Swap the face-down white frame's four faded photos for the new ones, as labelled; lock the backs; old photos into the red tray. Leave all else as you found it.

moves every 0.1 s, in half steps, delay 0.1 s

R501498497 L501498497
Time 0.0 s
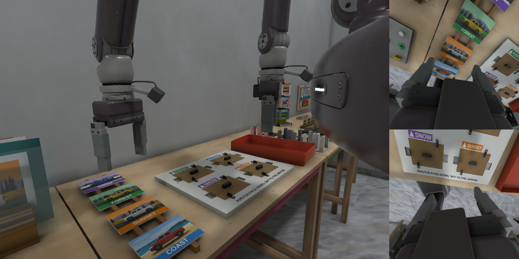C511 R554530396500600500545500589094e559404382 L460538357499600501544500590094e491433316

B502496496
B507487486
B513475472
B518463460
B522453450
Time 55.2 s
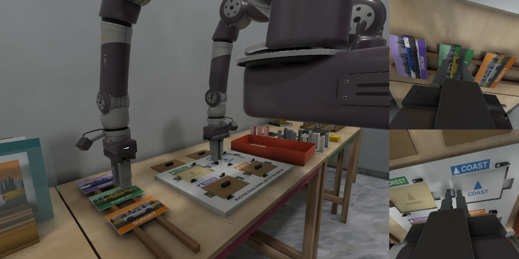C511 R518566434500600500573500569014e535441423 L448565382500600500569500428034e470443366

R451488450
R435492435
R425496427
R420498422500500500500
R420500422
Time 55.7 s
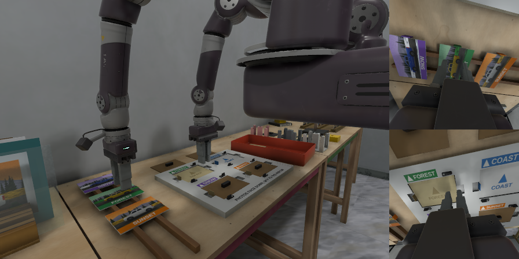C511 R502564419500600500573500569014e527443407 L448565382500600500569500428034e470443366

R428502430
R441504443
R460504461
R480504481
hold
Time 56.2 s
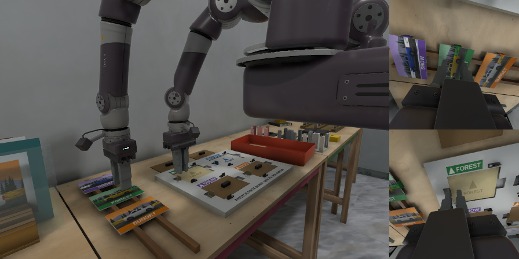C511 R486565404501600500573499569014e523449397 L448565382500600501569500428034e470443366

hold
hold
hold
R502502499
R502506499
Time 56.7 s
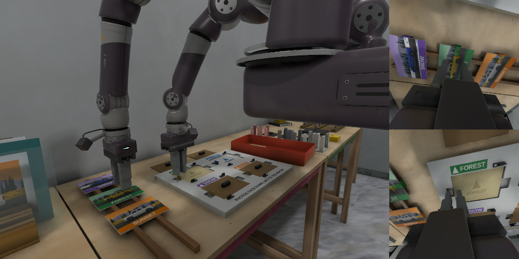C511 R486566403500600500573500569014e523449397 L448565382500600501569500428034e470443366

R502512499
R502516499
R502512499
R502508499
hold
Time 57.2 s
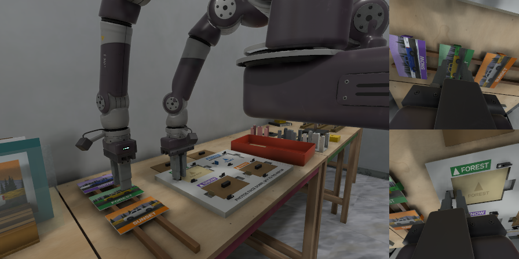C511 R486569403500600500573500569014e523453397 L448565382500600501569500428034e470443366

R503500501
hold
hold
R502498499500500500486
hold
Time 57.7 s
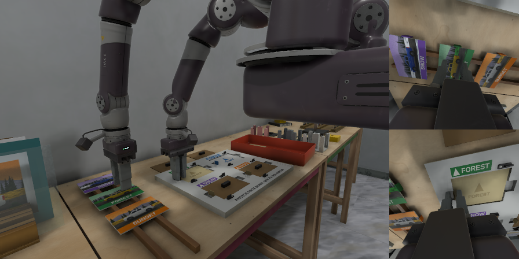C511 R486570403500600500573500569008e523453397 L448565382500600501569500428034e470443366

hold
hold
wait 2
R503492501
R503484501
R504474500
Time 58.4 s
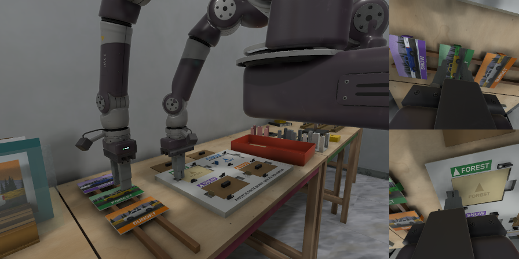C511 R486568403500600500573500569001e523452397 L448565382500600501569500428034e470443366

R504468500 L504498498
R513472509
R528482522
R551482540
R568474557
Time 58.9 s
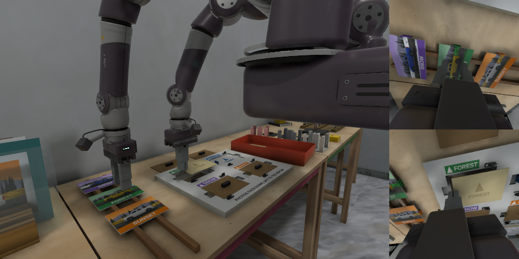C511 R491562408500600500573500569001e525444401 L448565382500600501569500428034e470443366

R581472566
R585470569
R585470571
R587472570 L503498501
R587480570502498499500 L510498507498500501500
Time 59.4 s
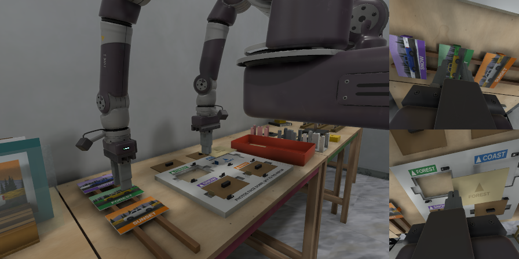C511 R513555427500600500573501569001e536432416 L448565382500600501569500428034e470443366

R587488574502496499500 L517498514
R589494574 L532498527
R589496574499496498500 L542500538
R589498574500494500500 L544502537
R587500574502494499500 L537506532
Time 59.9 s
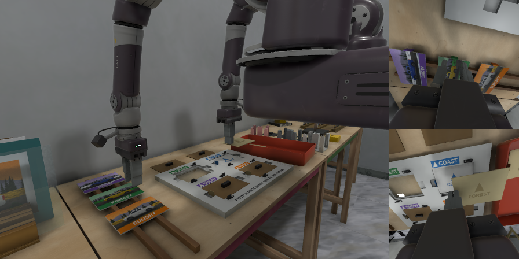C511 R537553446499600499570501572001e551428433 L456566389500600500569500428034e476443372

R589500574502494499500 L524512518
R586500573501494497500 L511516506
R583504570501496497500 L503518503
R576514564502496499500 L502518499
R561534551 L501512497
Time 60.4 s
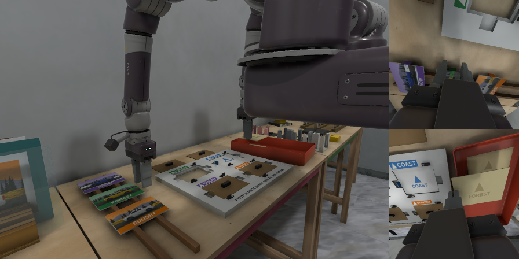C511 R559555465499600500566501575001e568430447 L459570392500600500569500428034e477447375

R543552535 L499506498
R522562519 L498502496
R508560507 L495500494
R503542501 L495498494
R502522499 L497498493
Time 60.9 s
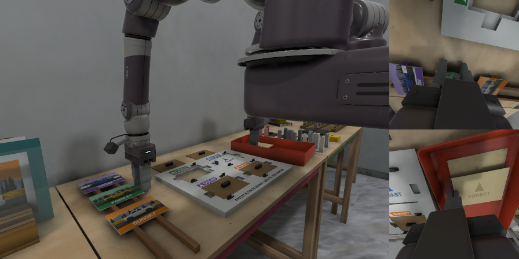C511 R565569470500600500566500575001e571443454 L458571392500600500569500428034e476448375

R501508497
R501500497500500500500
hold
R500498500
hold
hold
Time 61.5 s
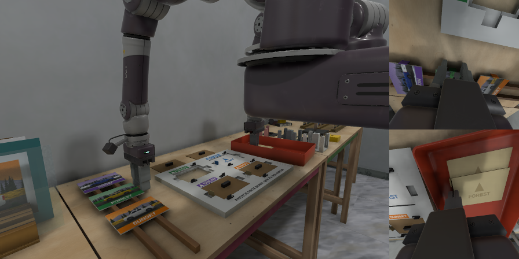C511 R565570470500600500566500575001e571445455 L458571391500600500569500428034e476448374

L499500498
hold
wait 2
R501498497500500500514 L501498497500500500476
hold
hold
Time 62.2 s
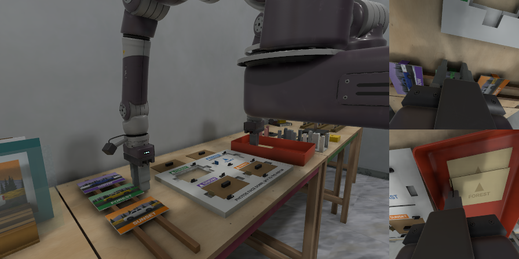C511 R565570470500600500566500575016e571445455 L458572391500600500569500428019e476448374

hold
L499494498
L501488497
L502480499
L502470499
